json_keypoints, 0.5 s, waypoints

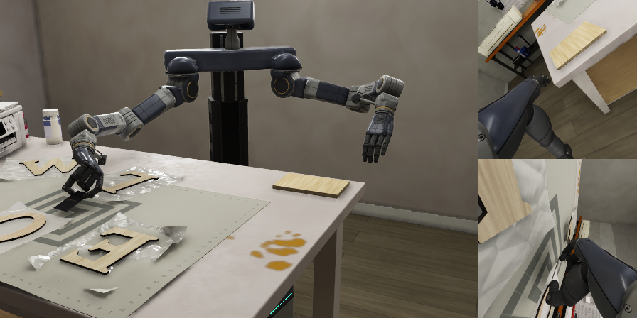R 732 -555 33, 57 -51 -64, 67 75 0, 26, tips 16 19 107, 16 75 108, 6 45 65, -10 42 58, -22 41 52. L 617 343 47, 0 0 -100, -78 62 0, 96, tips 15 37 106, 21 -130 107, 4 -130 109, -12 -131 105, -31 -125 83. Camera 2027 -352 499, -94 17 -29, 19 98 -2
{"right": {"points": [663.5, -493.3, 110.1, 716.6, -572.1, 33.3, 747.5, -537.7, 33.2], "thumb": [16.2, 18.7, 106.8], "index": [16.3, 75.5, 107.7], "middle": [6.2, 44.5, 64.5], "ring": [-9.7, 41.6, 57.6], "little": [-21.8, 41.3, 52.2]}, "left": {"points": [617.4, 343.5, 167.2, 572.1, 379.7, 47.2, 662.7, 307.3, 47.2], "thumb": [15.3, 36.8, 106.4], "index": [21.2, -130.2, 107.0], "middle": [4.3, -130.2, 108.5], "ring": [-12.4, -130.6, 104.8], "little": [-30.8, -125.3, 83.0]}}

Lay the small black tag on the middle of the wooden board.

{"right": {"points": [653.1, -310.7, 128.3, 711.8, -383.1, 51.0, 732.5, -359.6, 51.1], "thumb": [16.7, 22.2, 106.0], "index": [17.0, 71.2, 106.4], "middle": [6.2, 44.6, 64.5], "ring": [-9.8, 41.7, 57.5], "little": [-21.2, 40.5, 52.7]}, "left": {"points": [617.3, 343.9, 167.1, 572.0, 379.9, 47.1, 662.6, 307.5, 47.2], "thumb": [15.3, 36.9, 106.3], "index": [21.2, -130.5, 106.8], "middle": [4.4, -130.2, 108.5], "ring": [-12.4, -130.7, 104.7], "little": [-30.4, -125.4, 82.9]}}
